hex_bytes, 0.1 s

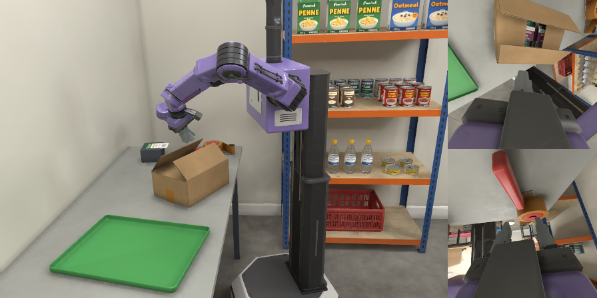R -205 665 2016, 68 73 2, -4 1 100, 52. L -174 487 1448, 11 93 35, 61 -34 72, 0. Base. Camera 777, -2 35 94, 100 4 0

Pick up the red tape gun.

80080080080080080073B7FD80A7FD800800800FE2800800800
